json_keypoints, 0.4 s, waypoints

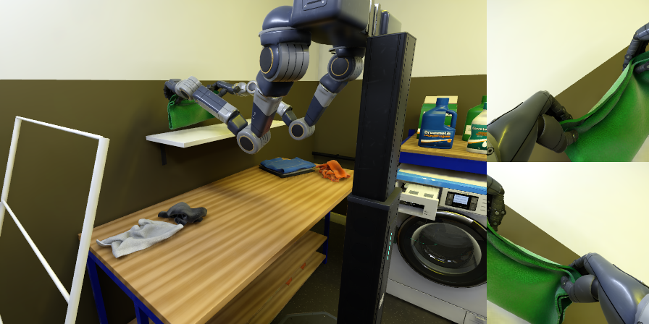R 720 -111 1311, 76 22 -62, 59 17 79, 0, tips 25 55 118, 21 85 129, 6 53 128, -13 70 122, -28 71 110. L 715 111 1318, 75 -22 -62, -60 17 -78, 5, tips 16 -26 124, 21 -46 124, 4 -46 125, -12 -47 122, -27 -49 109. Base. Camera -299 806 1354, 64 -72 -28, -75 -66 -3
{"right": {"points": [629.0, -137.7, 1385.3, 713.8, -112.5, 1303.6, 725.6, -109.1, 1319.4], "thumb": [24.8, 54.7, 117.7], "index": [20.8, 84.8, 128.8], "middle": [6.0, 53.1, 128.2], "ring": [-12.8, 69.6, 121.9], "little": [-28.1, 71.4, 109.7]}, "left": {"points": [624.7, 137.5, 1392.9, 707.5, 113.2, 1308.7, 722.2, 109.0, 1327.9], "thumb": [15.8, -26.5, 124.4], "index": [20.5, -46.0, 124.2], "middle": [3.7, -46.2, 125.1], "ring": [-12.4, -46.8, 121.8], "little": [-27.1, -48.9, 109.4]}, "base": [0.0, 0.0, 0.000]}

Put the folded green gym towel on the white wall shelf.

{"right": {"points": [688.1, -135.2, 1371.3, 770.1, -112.0, 1286.2, 782.5, -108.4, 1301.5], "thumb": [18.9, 63.7, 112.4], "index": [20.7, 83.9, 128.8], "middle": [4.7, 38.8, 120.2], "little": [-28.0, 71.5, 109.7]}, "left": {"points": [686.2, 136.4, 1382.3, 768.1, 113.2, 1297.1, 780.5, 109.7, 1312.4], "thumb": [17.8, -53.0, 115.3], "index": [19.3, -33.1, 118.2], "middle": [5.1, -40.0, 121.7], "ring": [-12.4, -47.1, 121.8], "little": [-27.0, -48.8, 109.4]}}
